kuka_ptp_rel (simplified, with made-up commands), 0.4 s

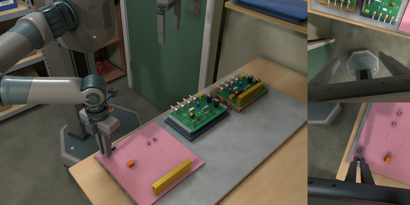R joints 105 80 -112 116 -91 82 -45, 467 -487 43, 0 0 -100, 99 -15 0, 11. L joints 109 17 -82 109 -68 96 -85, 472 -3 265, 0 0 -100, 0 -100 0, 128. Torso joints 598. Base. Camera 909 -940 753, -37 67 -64, 88 47 -2

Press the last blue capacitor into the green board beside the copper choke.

R: PTP_REL {A1 3.44, A2 -5.88, A3 0.95, A4 -0.12, A5 3.97, A6 2.45, A7 5.15}
R: GRIP(0.0)
L: PTP_REL {A1 -0.04, A2 0.03, A3 -0.02, A4 -0.02, A5 -0.03, A6 -0.01, A7 -0.05}
